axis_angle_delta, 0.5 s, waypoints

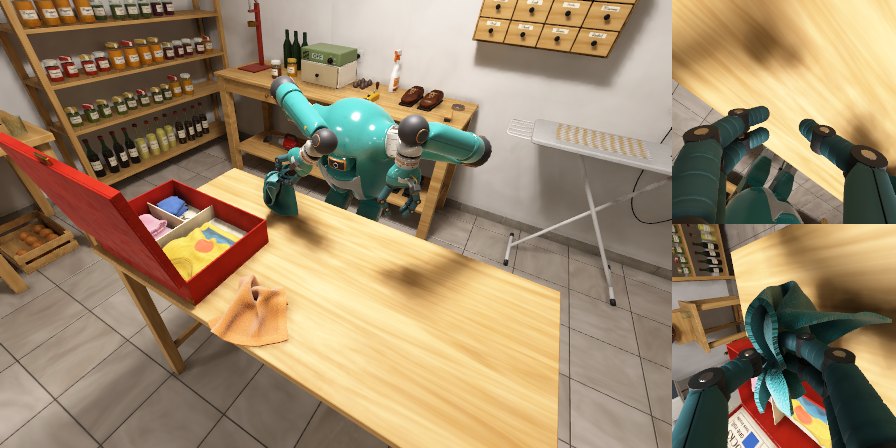R 495 -26 169, 0 -70 -72, 1 71 -70, 4, tips 0 -19 146, 12 2 147, -12 3 145. L 492 376 194, 0 0 -100, 65 -76 0, 28, tips 0 23 145, 12 -22 147, -12 -22 147. Base. Camera 1203 565 714, -69 -36 -63, -50 86 5

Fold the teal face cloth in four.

right position: 0.0 -0.2 -2.5; rotation: -0.59 0.42 0.69 0.7; gripper: 0.0; thumb: 0.0 1.7 -0.7; index: 0.0 -1.3 -0.7; middle: 0.0 -1.0 -0.5
left position: 0.0 0.0 0.0; gripper: 2.8; thumb: 0.0 0.0 0.0; index: 0.0 0.0 0.0; middle: 0.0 0.0 0.0
base: 0.0 0.0 0.0
